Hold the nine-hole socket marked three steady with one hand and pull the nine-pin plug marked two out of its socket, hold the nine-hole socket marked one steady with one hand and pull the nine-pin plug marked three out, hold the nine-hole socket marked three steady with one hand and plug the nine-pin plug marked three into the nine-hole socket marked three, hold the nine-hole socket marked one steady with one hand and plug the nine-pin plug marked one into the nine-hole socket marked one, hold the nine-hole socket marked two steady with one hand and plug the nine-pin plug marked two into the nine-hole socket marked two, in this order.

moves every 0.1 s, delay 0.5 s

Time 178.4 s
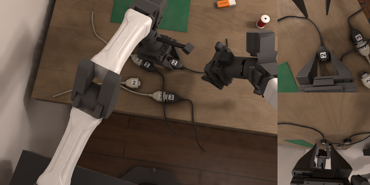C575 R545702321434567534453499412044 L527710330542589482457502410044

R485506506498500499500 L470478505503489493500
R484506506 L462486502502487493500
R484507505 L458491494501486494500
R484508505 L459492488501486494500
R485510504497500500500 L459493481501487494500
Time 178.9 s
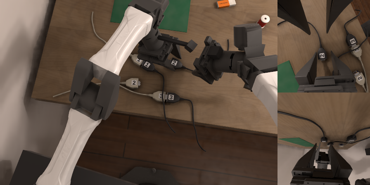C575 R539701324434567533454498411044 L527705329542589481461499408044

R486511504 L459497476501487494500
R489512503 L462501475501488494500
R491511501498500499500 L468503478500489495500
R493510500 L478502485500492496500
R494509500 L486500491501494497500
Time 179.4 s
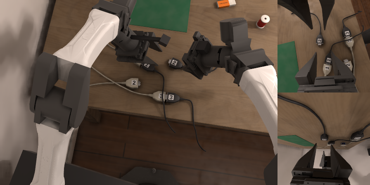C575 R531701328434567533454499411044 L508700327552585492480503402044

R496509499 L493498497
L496497499501498498500
R499508498
hold
R499508498 L499498497
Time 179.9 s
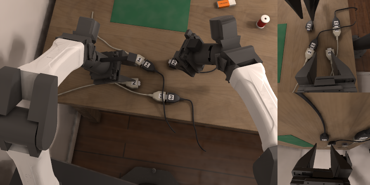C575 R526703330433567532455498411044 L492702316558582501498503400044

hold
L500496500
R496510500500498500500 L503501499500500499500
R494513502502496500500 L507508496498500499497
R492517503503494500500 L508513496498500499500
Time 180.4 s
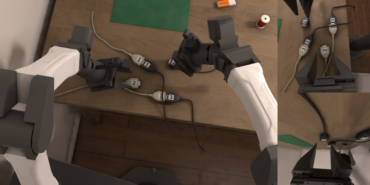C575 R525703330433567532455498411044 L490703315559581503500504400044

R492518502503495500500 L508517496
R493516502502496500500 L506517495497501499500
R494513502 L504515495
R495514501 L504511496
L504508497
